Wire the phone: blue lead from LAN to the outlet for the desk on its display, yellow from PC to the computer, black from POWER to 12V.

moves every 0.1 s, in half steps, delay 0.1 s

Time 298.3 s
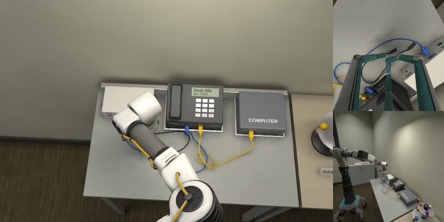C566 R480800357493600502480496598009t500484700i498499681m487508700e515686278

hold
Ri509505505
Ri509505504
Ri509505504
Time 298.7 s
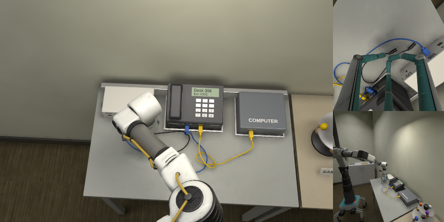C566 R480800357493600502480496598012t500484700i506503687m487508700e515686278

Ri509505504
Ri509505503
Ri509505503
Ri508505503
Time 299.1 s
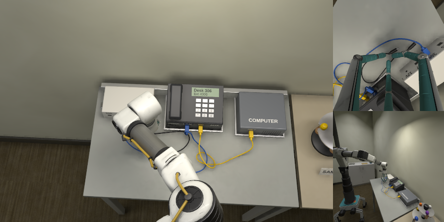C566 R480800357493600502480496598021t500484700i517509692m487508700e515686278

hold
Ri504502502
Ri503502502
Ri503502502
Ri503502502
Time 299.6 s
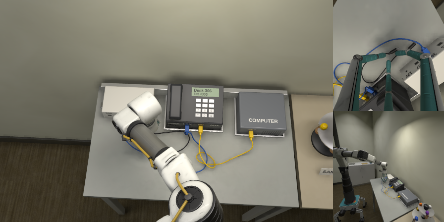C566 R480800357493600502480496598029t500484700i527516696m487508700e515686278

Ri503502502
Ri503502502
Ri503502502
Ri503501501
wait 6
R494514499
R490528502
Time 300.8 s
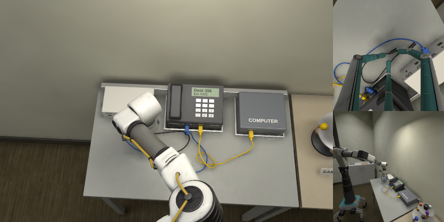C566 R480800357493600502480496598033t500484700i533519699m487508700e515686278

R488534501
R492530503e486516511
R494522499e489512508
R496516498
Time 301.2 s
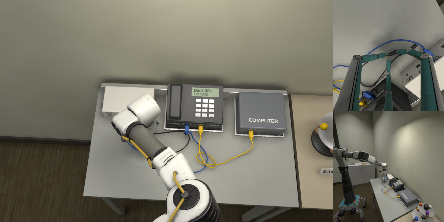C566 R479805357493600502480497598033t500484700i533519699m487508700e514689279

R498512499
R498510499
hold
Ri498500501
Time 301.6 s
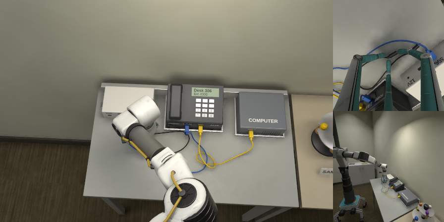C566 R479808357493600502480496598034t500484700i534519699m487508700e513690280

Ri497501501
Ri496501501
Ri496500501
Ri498500500
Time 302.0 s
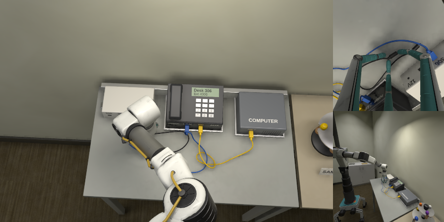C566 R479808357493600502480496598033t500484700i532520700m487508700e513691280

Rt500507500i499498499m507496500
Ri502498498
Rt500507500i504497498m506496500
Rt500504500i505499498m503498500
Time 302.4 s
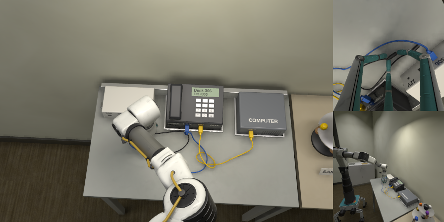C566 R479808357493600502480496598024t500490700i531518699m492505700e513691280

Ri502501500m502498499
Ri499502501m502498499
hold
Rm500499500
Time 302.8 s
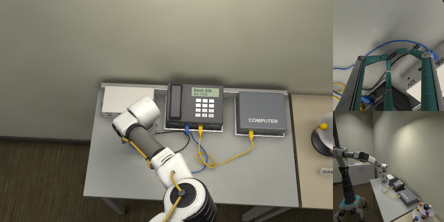C566 R479808357493600502480496598022t500493700i535518698m495503699e513691280

Rm500499500
Rm499500500
Rm500500499
Rm501500500
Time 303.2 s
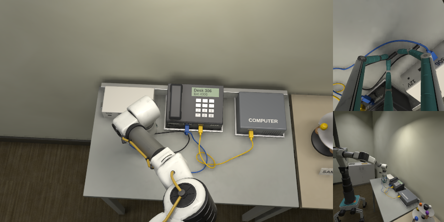C566 R479808357493600502480496598022t500493700i534519699m494503700e512691280

Rm501500500
hold
R499498497502500501500
R502496496505500513500
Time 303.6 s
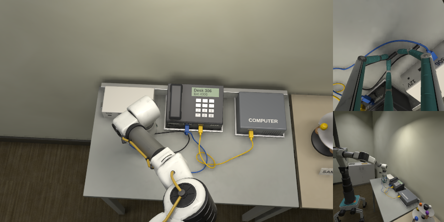C566 R479808357493600502480496598022t500493700i534519699m494504700e512691280

R504494495509498528500
R507494495514498540500
R509494495516500545500
R509494495517500548500
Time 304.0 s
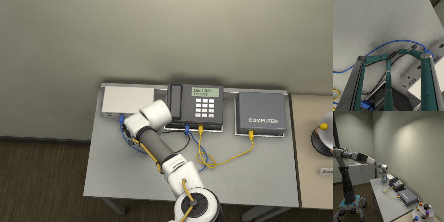C566 R479808357478597507480488597022t500493700i533519699m494504700e518693275

R511496496516500550500
R511498496516500550500
R511498496517500548500
R506498496514502536500
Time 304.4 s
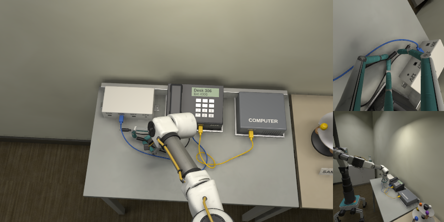C566 R479807357452586515485475596022t500493700i533519699m494504700e525701265

Re505526485
R499496497505500509500
hold
hold
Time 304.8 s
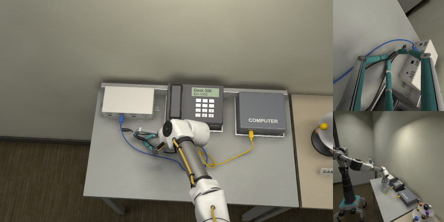C566 R479806357442579520489469594022t500493700i533519699m494504700e527707261

hold
hold
Ri497499501
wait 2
Ri497498501
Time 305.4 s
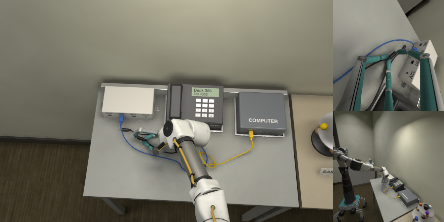C566 R479806357441579520489469594020t500493700i531518700m494504700e527707261

Ri496498501
Ri496497501m500499500
Ri495497500
Ri494497500
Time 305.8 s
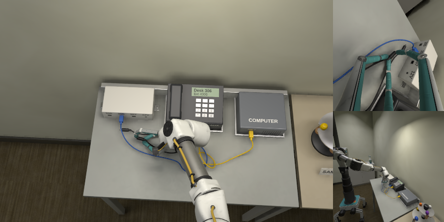C566 R479806357441579519489469594018t500493700i528516701m494504700e527707261

Ri494497500
Ri494497500
Ri494496499
Ri494496499
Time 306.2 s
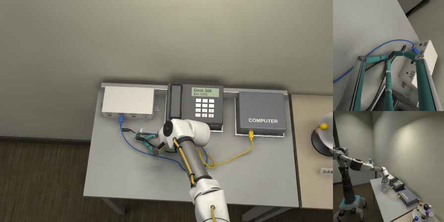C566 R479806357441579519489469594013t500493700i521513701m494503700e527707261

Ri494496499
Ri494497499
Rt500501499i494497498m502500499
R496494498t500505498i493496497m506497497
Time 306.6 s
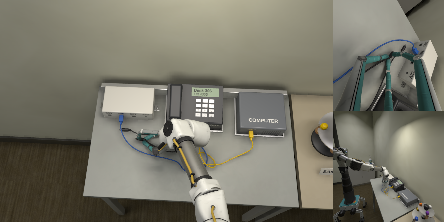C566 R479806357441579519489469594009t500493700i516509700m493503700e527707261

R496490498t500509497i489493496m511494496
R497476496500506500500t500512496i485491494m515492494
R500460491502514501500
R506446483505526504500
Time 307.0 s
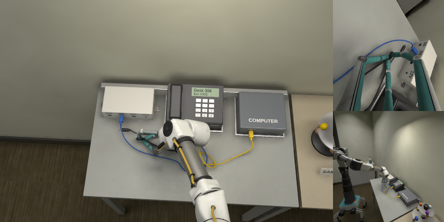C566 R479805357442579520490469594005t500496699i514508699m495502699e528706260

R513440473508536506500i486492495
R516444466512544508500e558456412
R520454463512548508500
R520464463512548508500t500510496
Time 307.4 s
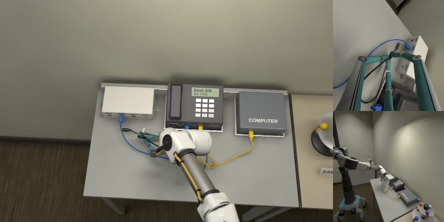C566 R481797355445576533507465593004t500496699i514508699m495502699e536700250

R522472464512548508500
R521478466512544508500
R513484468511540510500e524516418
R509486471511536510500
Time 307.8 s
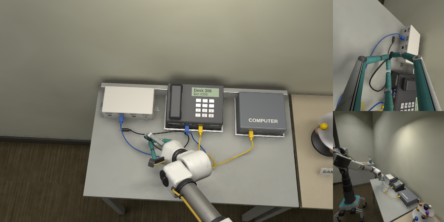C566 R487792351454572552533460585004t500496699i514508699m495502699e542693237

R508490473511536510500
R515492474512538508500
R518496476512540508500
R523498475512542508500
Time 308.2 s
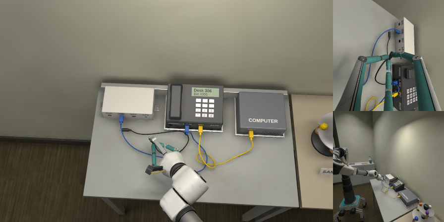C566 R490790347462567564552458574004t500496699i514508699m495502699e544703222

R526502477513544506500
R531508477513546506500
R532514480514548507500
R533520482514550509500
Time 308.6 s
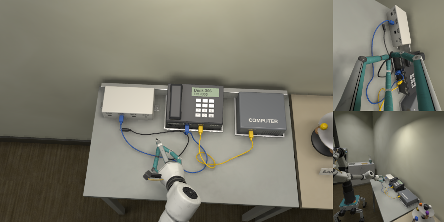C566 R495791344477562575570456557004t500496699i514508699m495502699e542716210

R534528485514550509500e461584452
R531534491512546508500e458580467
R525540499511538505500e458574477
R516532503507524503500
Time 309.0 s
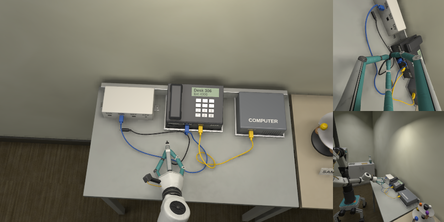C566 R502795343496556583584457533004t500496699i514508699m495502699e537729202

hold
hold
R498498499501502498500
R496498498
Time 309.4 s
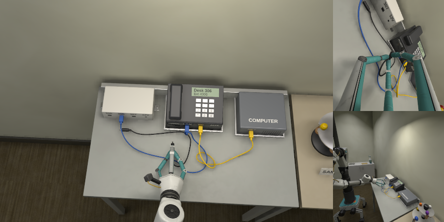C566 R505799343504553585588458523004t500496699i514508699m495502699e533736201

hold
hold
R498506519512502499500
R496514536521506497500
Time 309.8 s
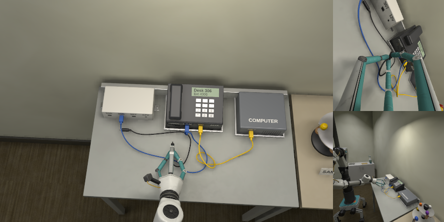C566 R505799343504553585588457522004t500496699i514508699m495502699e532736201

R495524553531508495500
R497526558534508494500
R498526555527508495500
R499520544520506496500e388596506
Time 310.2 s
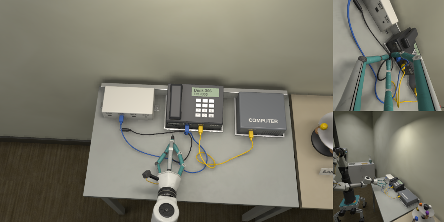C566 R505801352508540591587453513004t500496699i514508699m495502699e520752201

R500512529e422562505
hold
hold
hold
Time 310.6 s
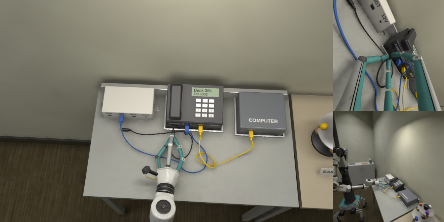C566 R505803358511532594587451507004t500496699i514508699m495503699e506764202

hold
hold
R499496502
R499496506
R497494510
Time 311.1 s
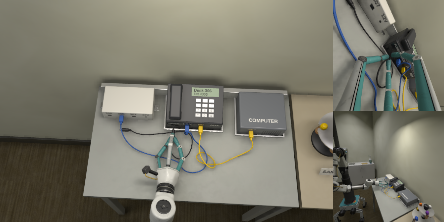C566 R505803358511532594587451506004t500496699i514508699m495503699e506764202

R499496511
R499496511
R498496513
R498496513
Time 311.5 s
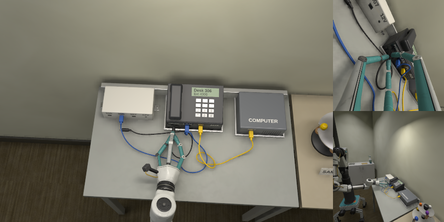C566 R505803359511532594587451506004t500496699i514508699m495503699e506764203

R498496513
R498496513
R498496514
R499496517
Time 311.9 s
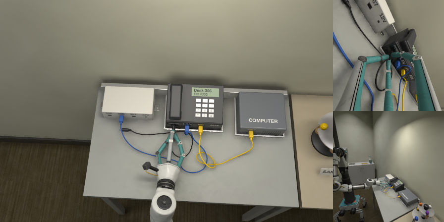C566 R505803361511532594587451506004t500496699i514508699m495502699e506764205

R499494520
R500494522
R500494522
R500494518t500508497i489494496m512495495
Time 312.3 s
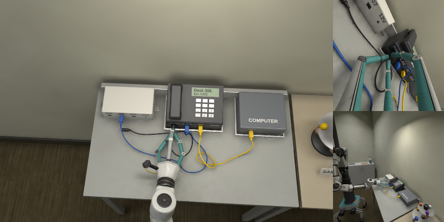C566 R505803363511532594587451506004t500496699i513508699m495502699e505764207

Rt500506498i492495497m509496496
R500494518
Rt500508498i491495498m511495497
Rt500509497i489494497m512496496
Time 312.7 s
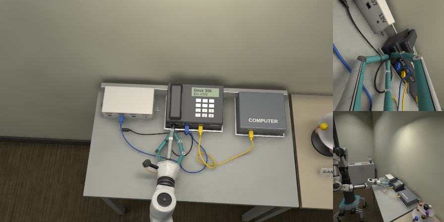C566 R505803363511532594587451506005t500495698i514508698m494500698e505764207

Rt500510497i488494497m515497495
Rt500510496i487494496m516495494
R504498500m516495494
R504498497
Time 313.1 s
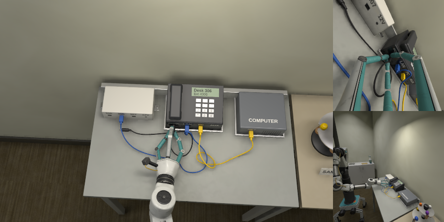C566 R505803365511532594587451507004t500495699i512506698m493500699e505765209

R503498495
R503498495
hold
hold
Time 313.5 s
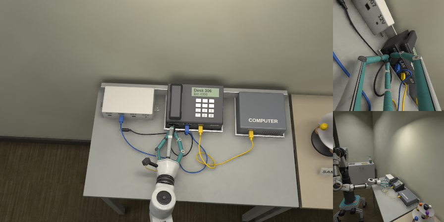C566 R505803365511532594587451506004t500496699i512506698m493500699e505765208

Rt500497499i503502499m499505499
hold
Rm499505499
Rt500495500i503503499m499505499
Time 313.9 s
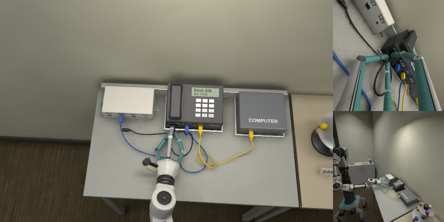C566 R505803364511532594587451506009t500493698i515507697m492502699e505765208

R499496497i504503500m499505499
Rt500495501i506503501m497504500
Rt500494501i505503502m494502501
Rt500494501m493501501
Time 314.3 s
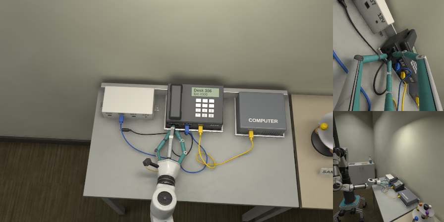C566 R506803364511532594587451506019t500488698i520511697m490508698e505765208

Rt500495500m494502501
Rt500495501i501501501m494503501
Rt500494501m495503501
Rt500494500m495503500
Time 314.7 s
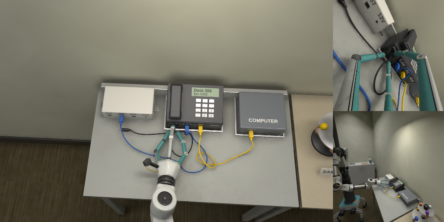C566 R506803364511532594587451506031t500481699i523513699m482511699e505765208

Rt500495500
Rm498501500
R495492496t500498500
R495484493
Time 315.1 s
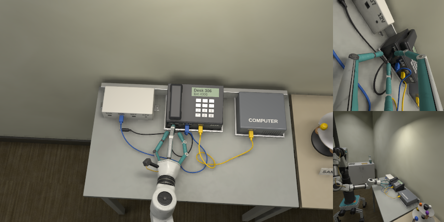C566 R506803364511532594587451506040t500474700i523513699m478513699e505765208

R492470485
R490454480e539470483
R484440477497494496500e567448485
R481434475491484491500e596416495
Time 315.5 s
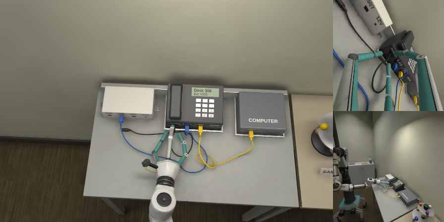C566 R505800362511532594587451506041t500473699i523513699m477513700e508762206

R476436475485474486500e615388506
R474444476479466483500
R474452481476464482500
R475460483476462482500
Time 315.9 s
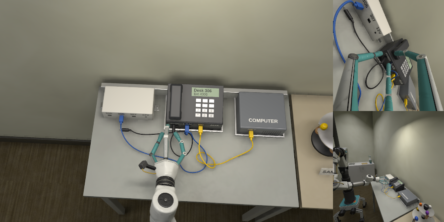C566 R501790359502537593582446520041t500473699i523513699m477513700e525747207

R475466488474462481500
R476472491474462481500
R477474493475462479500
R476478495476462480500
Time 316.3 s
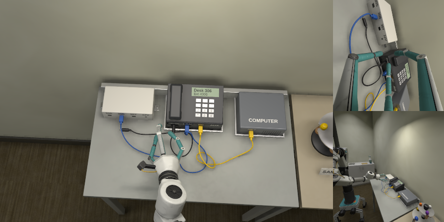C566 R496785356488550586569442544041t500473699i523513699m477513700e538727213

R476480500476462482500
R475482501474462481500
R474484503474462481500
R473486505475462479500e505398573
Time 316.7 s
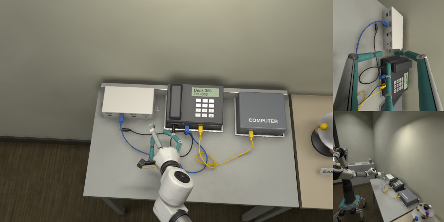C566 R491783356477563574551443564041t500473699i523513699m477513700e543710222

R472488507475462479500
R473488509475462479500
R475490510475462479500
R474492512475462479500
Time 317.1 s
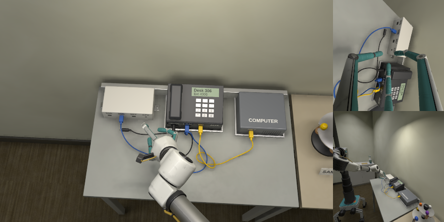C566 R487782356471575559529448580041t500473699i523513699m477513700e543695235

R473494516474462481500
R473498518474462481500
R472500522474462481500e451462592
R472502522475462479500
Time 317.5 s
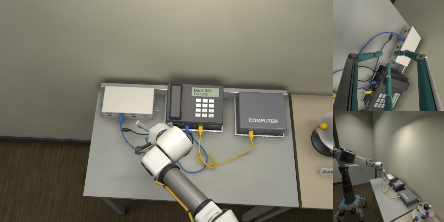C566 R483782358469585542505458591041t500473699i523513699m477513700e538685249

R471504524476462480500
R472506526476462480500
R469512527476462480500
R466516528476462480500
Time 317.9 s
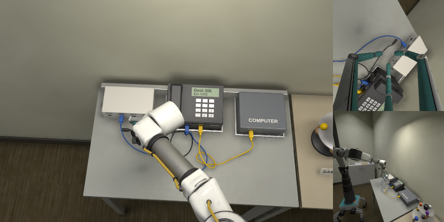C566 R480784361472593523481471594041t500473699i523513699m477513700e528681264

R463524527478464481500
R460534523479470483500
R465534517485478489500
R476522508
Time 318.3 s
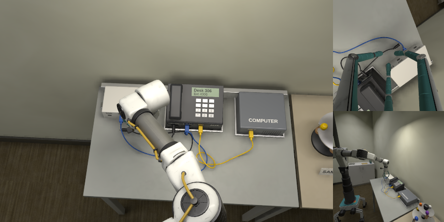C566 R475788364479598505459487590041t500473699i523513699m477513700e515684278

R490510502497494496500
R496500498
hold
hold
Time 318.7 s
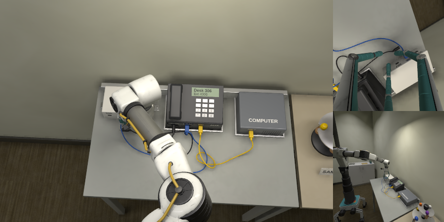C566 R472792365482598500454491588041t500473699i523513699m477513700e510686282

Rt500503501i497498501m503498501
Ri493496498
Rt500504500i493496498m504497500
Rt500505500i493496498m505497500
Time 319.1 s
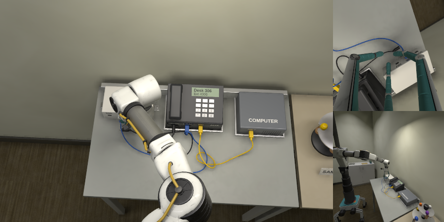C566 R472792365482598500454491588033t500476700i519511699m480512700e510686282

Rt500505500i493496498m505497500
Rt500505500i493496498m505497500
Rt500505499i493496497m503498499
Ri493496497
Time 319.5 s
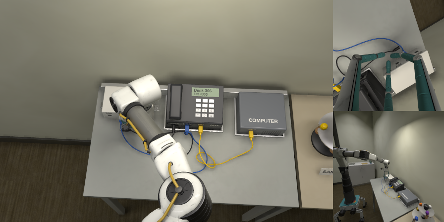C566 R472792365482598500454491588018t500482700i510506696m486508700e510686282

Ri493496497
Ri493496497
Ri493496497
Ri493496496
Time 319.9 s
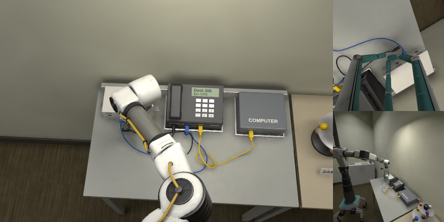C566 R472792365482598500454491588009t500485699i501501692m487507699e510686282

Ri493496496
Ri493496496
R494502499502506496500i491495494e492492507
R487510500503516490500i491495494e490492506
